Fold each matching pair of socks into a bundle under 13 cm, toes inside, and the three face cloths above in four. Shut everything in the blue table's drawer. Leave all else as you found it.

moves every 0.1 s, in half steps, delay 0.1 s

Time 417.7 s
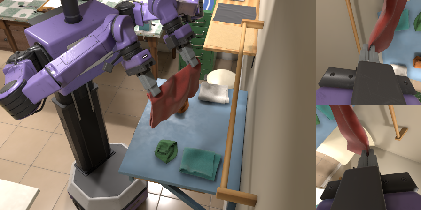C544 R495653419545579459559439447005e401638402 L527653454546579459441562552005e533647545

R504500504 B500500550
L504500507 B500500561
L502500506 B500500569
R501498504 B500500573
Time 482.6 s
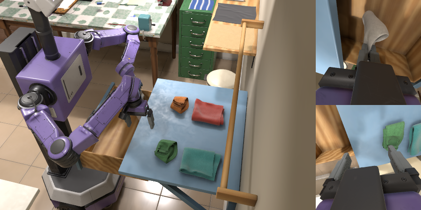C544 R475741467513599496595486473094e411713413 L466779549521598505405519526009e457727630

L463528510504500507500
L464530512504500507500
L464528512505500509500
L463530510505500509500
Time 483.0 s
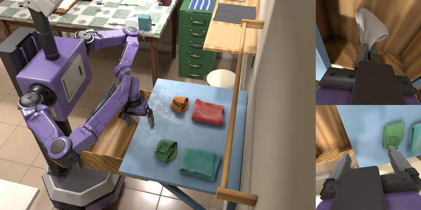C544 R475741467513599496595486473094e411713413 L459784551517598507405515526009e456729630

L465528509504500507500e495516497
L465528509504500507500e494520500
L465528509504498507500
L467526509504500507500
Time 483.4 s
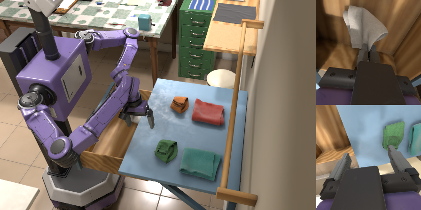C544 R475741467513599496595486473094e411713413 L453789552513599510404510527009e455732630

L467526509504500507500
L470524510504500507500
L470524510503500510500
L471520508503500510500
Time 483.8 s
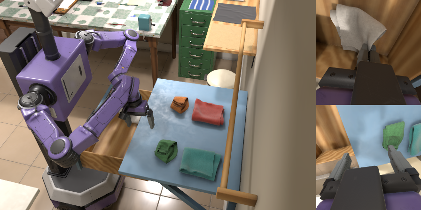C544 R475741467513599496595486473094e411713413 L447794554509599512404505527009e455734630

L475516507502500508500
L485510504502500506500
hold
hold
